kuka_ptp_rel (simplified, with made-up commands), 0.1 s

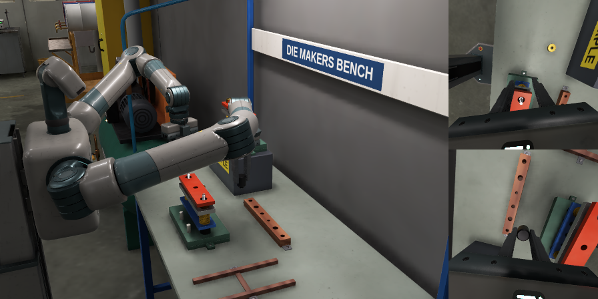R joints 105 11 -99 84 -75 86 -27, 632 15 157, 1 0 -100, -99 -14 -1, 33. L joints 125 38 -113 127 -68 74 9, 456 161 182, 0 -1 -100, 95 32 0, 49. Torso joints 669. Base. Camera 90 -1334 832, 31 88 -36, 94 -34 -2

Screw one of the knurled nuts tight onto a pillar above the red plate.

R: PTP_REL {A1 1.31, A2 0.89, A3 0.74, A4 3.72, A5 1.05, A6 0.09, A7 2.85}
R: GRIP(0.0)
L: PTP_REL {A1 0.21, A2 3.26, A3 -1.47, A4 0.42, A5 -1.00, A6 0.64, A7 0.13}
